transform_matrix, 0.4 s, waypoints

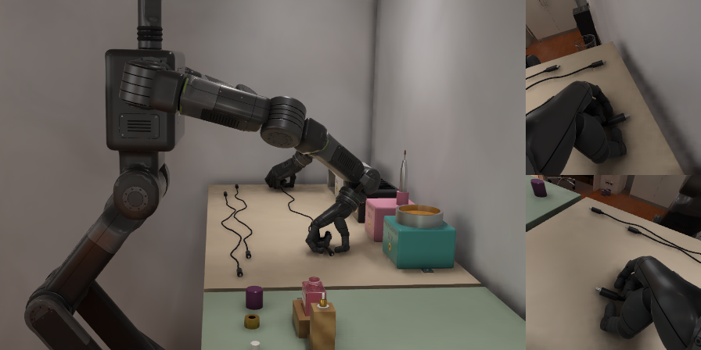R 455 -181 -4, 4 -40 -92, -99 -10 0, 15, tips 17 26 106, 17 68 108, 6 44 74, -10 40 66, -21 39 60. L 374 596 -2, -5 41 -91, 99 11 0, 15, tips 17 -26 107, 17 -68 108, 6 -43 74, -10 -40 66, -22 -39 60. Base. Camera 248 -1657 484, 3 98 -19, 100 -3 1
right matrix: 0.094 -0.995 0.041 0.455 -0.912 -0.102 -0.397 -0.181 0.399 0.000 -0.917 -0.004; gripper: 0.015; thumb: 0.017 0.026 0.106; index: 0.017 0.068 0.108; middle: 0.006 0.044 0.074; ring: -0.010 0.040 0.066; little: -0.021 0.039 0.060
left matrix: -0.095 0.994 -0.048 0.374 0.906 0.106 0.409 0.596 0.412 -0.005 -0.911 -0.002; gripper: 0.015; thumb: 0.017 -0.026 0.107; index: 0.017 -0.068 0.108; middle: 0.006 -0.043 0.074; ring: -0.010 -0.040 0.066; little: -0.022 -0.039 0.060
base: 0.000 0.000 0.000

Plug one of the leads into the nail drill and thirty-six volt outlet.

right matrix: 0.093 -0.995 0.043 0.455 -0.912 -0.103 -0.397 -0.182 0.399 -0.002 -0.917 -0.010; thumb: 0.017 0.025 0.106; index: 0.017 0.068 0.107; ring: -0.010 0.039 0.066
left matrix: -0.096 0.994 -0.046 0.373 0.906 0.106 0.410 0.596 0.413 -0.003 -0.911 -0.009; gripper: 0.014; thumb: 0.017 -0.025 0.107; index: 0.017 -0.068 0.107; middle: 0.006 -0.043 0.075; ring: -0.010 -0.040 0.065; little: -0.021 -0.039 0.060
